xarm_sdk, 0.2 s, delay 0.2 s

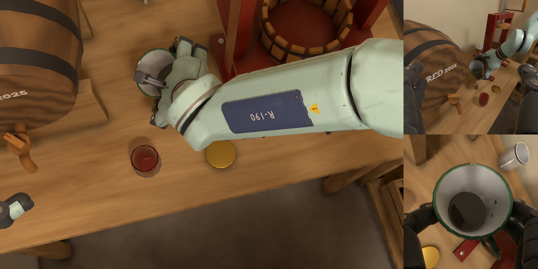R 693 93 149, 58 8 -81, 68 -59 43, 80, tips 0 -54 176, 15 49 178, -15 49 178. L 525 375 400, 62 -73 -28, -74 -67 11, 152, tips 0 92 177, 15 -91 178, -15 -91 178. Camera 333 124 939, 29 -7 -95, -23 -97 0
right.set_servo_cartesian([693.1, 93.3, 148.7, 152.2, -23.6, 61.0])
right.set_gripper_position(448)
right.move_thumb(0.0, -53.9, 176.3)
right.move_index(15.2, 49.4, 177.8)
right.move_middle(-15.2, 48.6, 177.9)
left.set_servo_cartesian([524.8, 375.4, 399.9, 158.1, -72.3, -27.0])
left.set_gripper_position(850)
left.move_thumb(0.0, 92.1, 176.6)
left.move_index(15.2, -90.6, 178.0)
left.move_middle(-15.2, -90.6, 178.0)

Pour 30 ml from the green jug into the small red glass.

right.set_servo_cartesian([636.8, 89.5, 141.9, 141.0, -11.5, 64.2])
right.set_gripper_position(366)
right.move_thumb(0.0, -23.3, 171.4)
right.move_index(15.2, 25.2, 173.9)
right.move_middle(-15.2, 24.6, 174.1)
left.set_servo_cartesian([524.7, 375.4, 400.1, 158.2, -72.3, -27.0])
